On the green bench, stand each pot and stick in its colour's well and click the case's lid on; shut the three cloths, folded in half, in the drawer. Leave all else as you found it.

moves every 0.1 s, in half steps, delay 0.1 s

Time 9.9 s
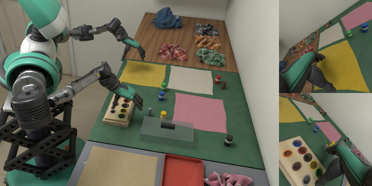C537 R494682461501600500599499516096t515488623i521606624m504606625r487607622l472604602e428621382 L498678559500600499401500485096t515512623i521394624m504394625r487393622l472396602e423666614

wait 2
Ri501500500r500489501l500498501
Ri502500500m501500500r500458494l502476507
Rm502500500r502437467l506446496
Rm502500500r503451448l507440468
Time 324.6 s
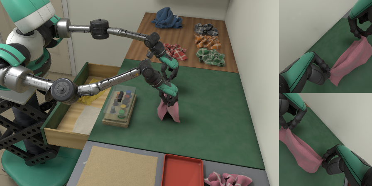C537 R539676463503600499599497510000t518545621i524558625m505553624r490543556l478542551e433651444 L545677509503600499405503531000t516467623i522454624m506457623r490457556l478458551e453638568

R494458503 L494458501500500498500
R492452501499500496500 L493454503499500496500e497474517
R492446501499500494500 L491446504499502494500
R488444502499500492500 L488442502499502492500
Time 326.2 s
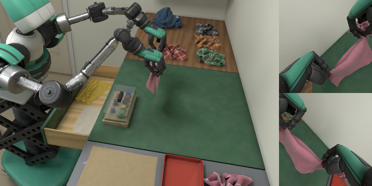C537 R521640466521598496598480508000t518545621i524558625m505553624r490543556l478542551e428646429 L528641513521598496408521533000t516467623i522454624m506457623r490457556l478458551e448623591

R434500515500502498500 L435498512501502496500
R434500515500502498500 L433498513499500496500
R435500512499500496500 L435498512499500496500
R439500511 L441500511
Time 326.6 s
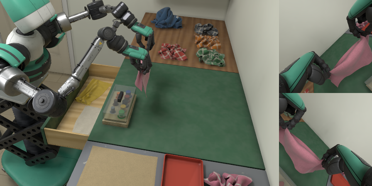C537 R507640469524597495597476507000t518545621i524558625m505553624r490543556l478542551e423651423 L514640515525597495409525534000t516467623i522454624m506457623r490457556l478458551e445623601

R447500510500500498500 L449500510500502498500
R463500507 L465498507e488492521
R478500504500500500500 L478498504500500498500e490490512
R490500502 L490498502e496496503
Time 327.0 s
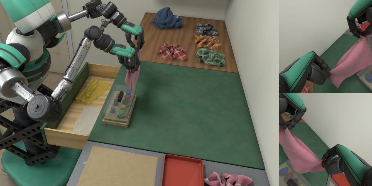C537 R496640471527596495596473507000t518545621i524558625m505553624r490543556l478542551e420654419 L503640517527596495410527534000t516467623i522454624m506457623r490457556l478458551e441622608

hold
hold
hold
hold
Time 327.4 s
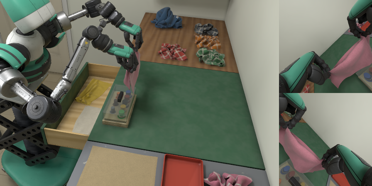C537 R496640471527596495596474507000t518545621i524558625m505553624r490543556l478542551e420654418 L503640518527596495410527534000t516467623i522454624m506457623r490457556l478458551e441623608

hold
R498498500 L498500500
L498498500
hold
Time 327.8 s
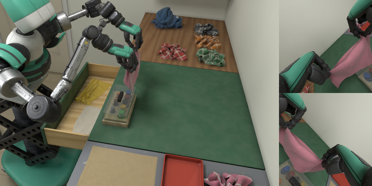C537 R495640471527596495596474507000t518545621i524558625m505553624r490543556l478542551e420654418 L502640518527596495410527534000t516467623i522454624m506457623r490457556l478458551e441623608

R500498500
hold
hold
hold
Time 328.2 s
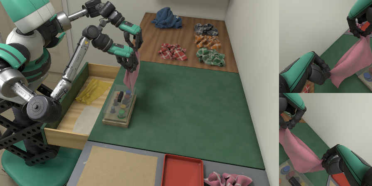C537 R496640471527596495596474507000t518545621i524558625m505553624r490543556l478542551e420654419 L502640518527596495410527534000t516467623i522454624m506457623r490457556l478458551e441623608

hold
B497498500
B488494499
B474487497
R489494498 L489494498 B462481495
L485490497502500498500 B453476494
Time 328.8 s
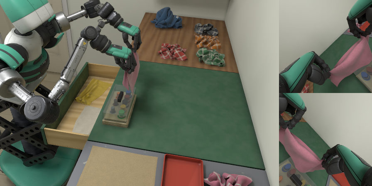C537 R492641469526596495596475507000t518545621i524558625m505553624r490543556l478542551e414654417 L499641516526596494410527534000t516467623i522454624m506457623r490457556l478458551e436623606

B449474494
L498500498 B450474494
B455477494
B464481495
